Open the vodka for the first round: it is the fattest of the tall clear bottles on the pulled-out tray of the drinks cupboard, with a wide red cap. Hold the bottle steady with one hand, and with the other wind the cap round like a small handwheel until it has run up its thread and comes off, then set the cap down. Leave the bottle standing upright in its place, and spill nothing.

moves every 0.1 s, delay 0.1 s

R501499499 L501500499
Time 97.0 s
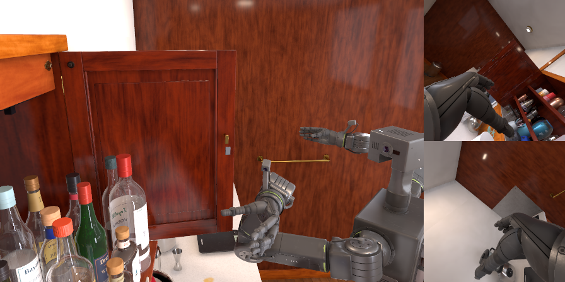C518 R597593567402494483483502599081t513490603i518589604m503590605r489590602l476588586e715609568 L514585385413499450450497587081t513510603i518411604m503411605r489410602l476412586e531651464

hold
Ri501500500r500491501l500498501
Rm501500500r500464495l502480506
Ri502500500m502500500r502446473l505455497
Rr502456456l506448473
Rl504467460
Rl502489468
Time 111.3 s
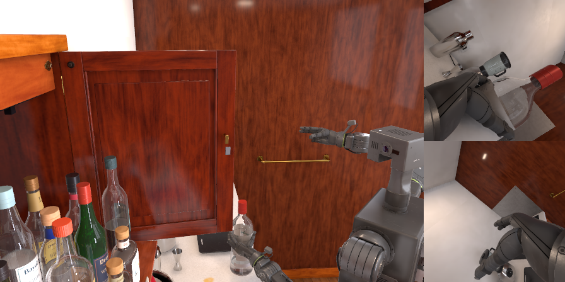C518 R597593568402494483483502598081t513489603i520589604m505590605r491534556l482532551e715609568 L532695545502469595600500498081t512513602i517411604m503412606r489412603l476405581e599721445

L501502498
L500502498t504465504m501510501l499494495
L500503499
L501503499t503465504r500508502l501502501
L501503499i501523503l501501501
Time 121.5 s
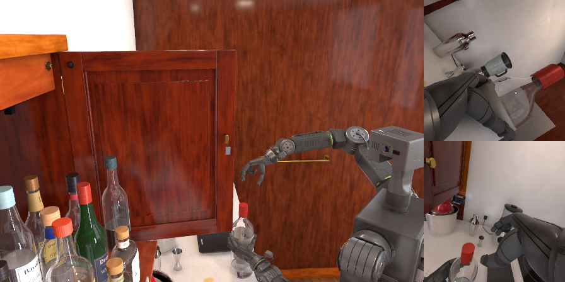C518 R540642558474588460404481521051t512508604i520571606m505571605r492534556l482533550e649604575 L532697543502469595600500498081t513514602i518412604m503413606r490413603l476405580e599721443

R488510493497506487500
R492507494498505491500
R496504496499503495500
hold
hold
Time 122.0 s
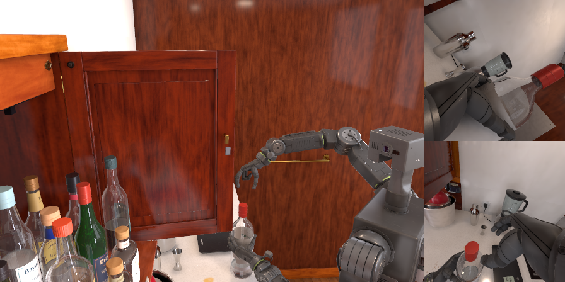C518 R536646555487590458405500530051t512508604i520571606m505571605r492534556l482533550e639603570 L532697543502469595600500498081t513514602i518412604m503413606r490413603l476405580e599721443

hold
hold
hold
hold
R501500500
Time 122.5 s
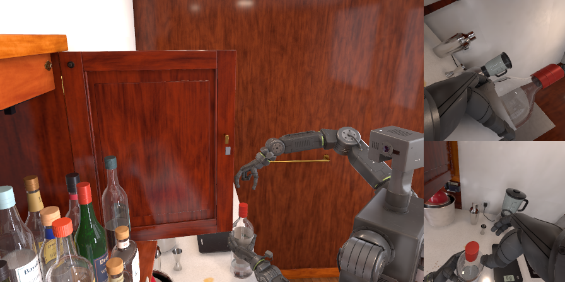C518 R536646555487590458405500530051t512508604i520571606m505571605r492534556l482533550e639603570 L532697543502469595600500498081t513514602i518412604m503413606r490413603l476405580e599721443

hold
hold
hold
hold
R500503497
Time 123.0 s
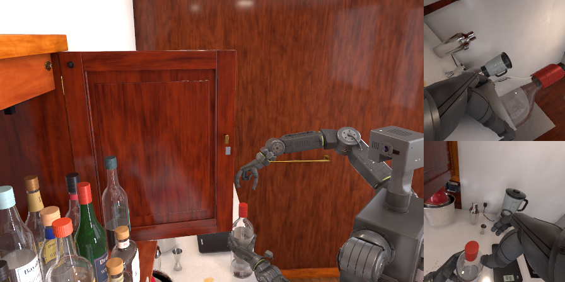C518 R536647555487590458405500530051t512508604i520571606m505571605r492534556l482533550e639603570 L532697543502469595600500498081t513514602i518412604m503413606r490413603l476405580e599721443

R499507495
R498515491
R496522488
R495530484
R494535482t500501500
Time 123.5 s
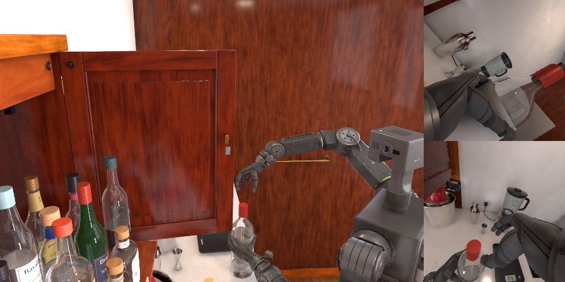C518 R535651553487590458405500530051t512508604i520571606m505571605r492534556l482533550e637604570 L532697543502469595600500498081t513514602i518412604m503413606r490413603l476405580e599721443

R495535482i500499500m500499500 Lt498465504i499523503m500508501
R495533483t500502500i500498500m500498500
R497528486t500507500i500497500m500497500
R497522488t500502500i500498500m500498500
R498514492t500505500i500498500m500498500
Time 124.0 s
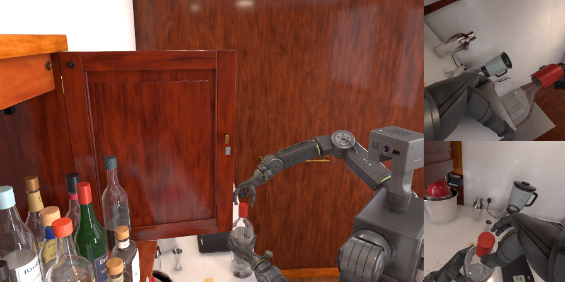C518 R533664547487590458405500530045t513512604i520569606m505569605r492534556l482533550e633606568 L532697543502469595600500498081t513514602i518412604m503413606r490413603l476405580e599721443

R499509494t500498500i500499500m500499500
R500505496m501500500
Rm500501500
Ri500501500
hold
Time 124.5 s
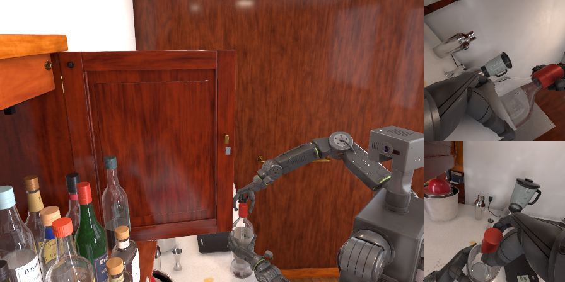C518 R532668545487590458405500530045t512511604i520568606m506568605r492534556l482533550e632607568 L532697543502469595600500498081t513514602i518412604m503413606r490413603l476405580e599721443

hold
Rt500501500i500499500
R501499499t501511499i499494499m500495499r500500499l500500499
Rt500502500i500498500m500498500r501500500l501500500
Rt500506500i500494500m500493500r501500500l501500500
Rt500508500i500490500m500490500r500500501l500500501
R501500499t500510500i500488500m500488500r499500500
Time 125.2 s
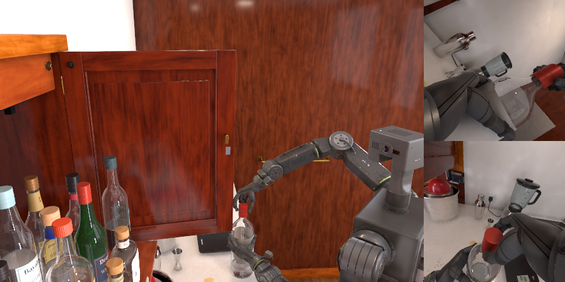C518 R533668545487590458405500530032t513517604i520562605m505562605r492534556l483533550e632607568 L532697543502469595600500498081t513514602i518412604m503413606r490413603l476405580e599721443

Rt500509498i499496499m500497499l500500499
R501500499t502527490i498489496m500490495r500500498l500500498
Rt505542479i497481493m499482491r500500497
R500499499500499500500t505542477i498478492m499479490l501500498
R500499499500492500500t505543477i498475491m499477490r500500498l501500498
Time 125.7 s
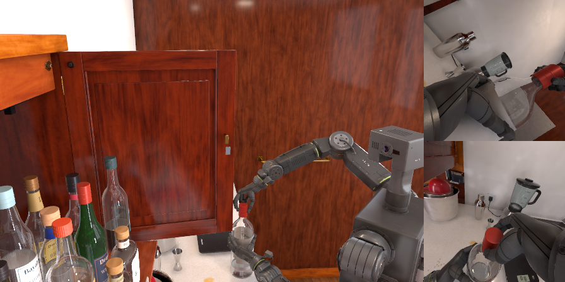C518 R533668545487590458405500530028t513520604i519561605m505561605r492534553l482533549e632607568 L532697543502469595600500498081t513514602i518412604m503413606r490413603l476405580e599721443

R499499500500485500500r500500498
R499499500500479500500r500500498l500500498
R500499501500476500500r500500498l500500498
R500499500500475500500 L501500499500501500500
R500499499499474500500t502543476r500500498l500501498
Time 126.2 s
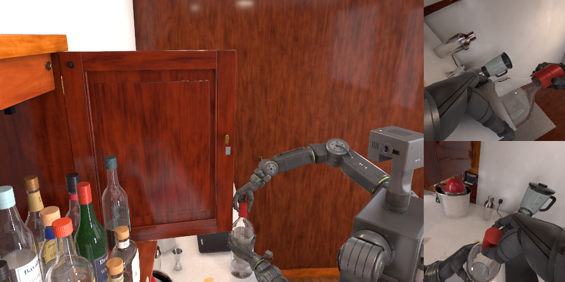C518 R532668545496590457400500509027t517520604i522559605m502560604r492533551l482533546e631616573 L532697543501469595600500499081t513514602i518412604m504413606r490413603l476405580e599721443

R500499499499474500500e482531498
R500499499499473500500t499544476i495477492m503480492r500501498l500501498
R500499498499473500500
R500499497499473500500t496544475i496476491l500501499
R500499497500473500500
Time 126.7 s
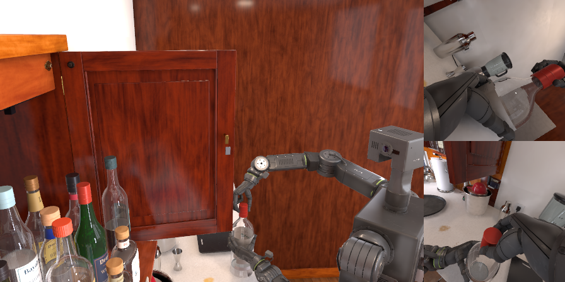C518 R532668546512590458404500471027t520519605i519559605m506559604r492534548l482534543e623630571 L532697543501469595600500499081t513514602i518412604m504413606r490413603l476405580e600721443

R500499498500474499500t495544475m499480492r500501499
R501499498500481499500
R502499498t494544475i497478492
hold
hold
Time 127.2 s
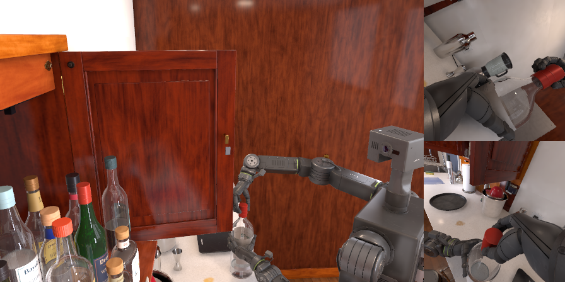C518 R532668545522590462413500451028t514520604i522559605m507561605r492535547l482535543e615634565 L532697542501469595600500499081t513514602i518412604m504413606r490413603l476405580e600721443

R501500500500499500500t502543477m497477490r499501499
hold
Rt507541478m496474489
R501500500500500500500 Li499524503m501509500l500498498
Rt509541478m497474488
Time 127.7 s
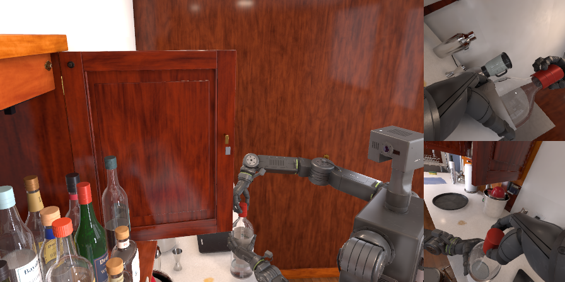C518 R533667545523590462414501449027t507521603i523558605m507563606r491536547l482535543e614634563 L532697542502469595600500498081t514514602i518412604m504413606r490413603l477405580e599721442

Ll500506504
hold
Rt510542477
R501500500500500500500
Rt511542477
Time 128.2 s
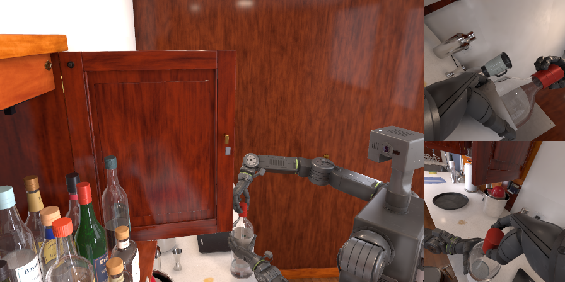C518 R533667545523590463414502449027t508521604i523558605m512562605r491536547l482535543e614634563 L531697542502469595600501498081t514514602i518413604m504413606r490414604l477409583e599721442

hold
Rt512542477i494478492m492474488
hold
Rt506526491i496487497m497484495
Rt496503499i501500500m508498500
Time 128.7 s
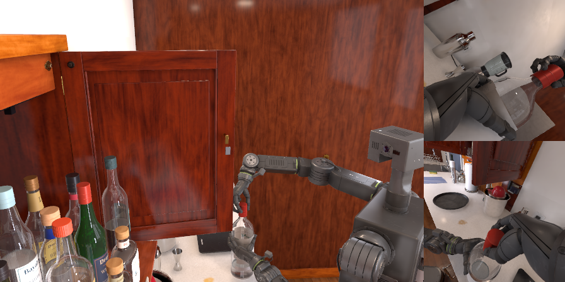C518 R533667545524590463414502449025t514521604i521557605m500561604r491536547l482535543e614634563 L532697542503469595600501498081t515515602i518413604m504413606r490414604l477409584e598721442

Rt495500499i502502500m511502501 Lt495465504r501507501l499500500
R502500500t495499500i502502500m506503501
Rt496499499i501502499m502502500 L500500500
Rt497499500i500503500m502502500
Rt500494500i499506500m500504500r500500501l500500501
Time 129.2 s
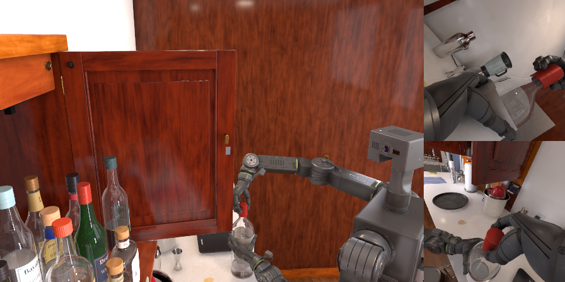C518 R533667545523590463414501449033t510518604i524561605m511566606r491536547l482535543e614634563 L532697542502469595600501498081t515515602i518413604m504413606r490414604l477409584e599721442

Rt502496500i497505500m498503499r500498505l500499503
R501499500500506501500t503494500i497506500m496505499r500499504 Lt494464504i500523503m500509501l500499500
R503500500500518501500t502495500i498505500m496504499r500499506l501498504
R504500500500533501500i499503500m496502500l500500503
R505500500500546501500i499501500m498499500r500499504e547469533 Lt494464504l500498498
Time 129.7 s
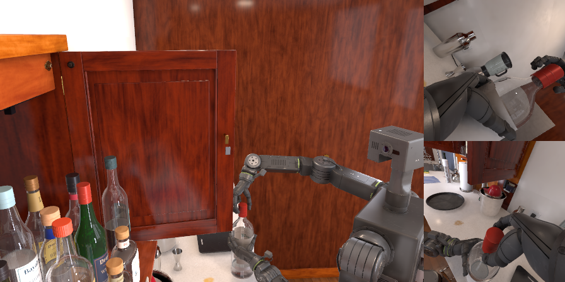C518 R532668545517590460407502463048t512510604i521569605m507572605r491534553l482533548e620632569 L532697542502469595600500498081t514515602i518413604m504413606r490414603l477409583e599721442

R506499498499554501500r500500502l500500501e544449519 Li499522503m500508501r501506501l500503502
R506500496499558501500l501500501e532428495 Ll499502501
R505500495498557502500t501500500m499499500e516411464
R505500496498553502500e499407432 Lr500507501l500499499
R505499499499549501500l500499501e487417411 Ll500501501
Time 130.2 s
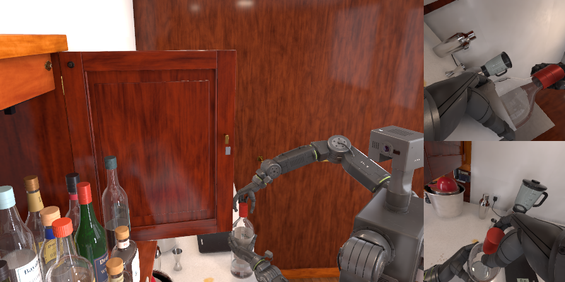C518 R533668544485590460407501536048t512509604i520569605m505570605r491534555l482534549e631604565 L532697542502469595600500498081t513514602i518413604m504413606r490413603l476410584e599721442

R505498502499547500500e484441415
R504498503500546500500e485464429
R503498502500545501500e486483449 Lr501508502l500498499
R501499500501549501500e484498467
R500499498501553501500t500503500i500498500m500498500e479510482 Ll501500500
